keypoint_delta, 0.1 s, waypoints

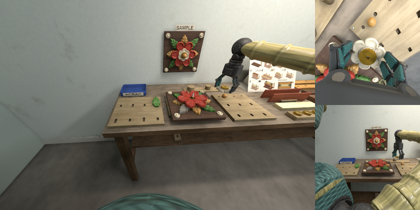R 435 320 612, 0 100 -1, 56 0 -83, 85. Camera 405, 0 60 80, 100 0 0

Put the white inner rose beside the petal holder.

R555509511512499489491500516
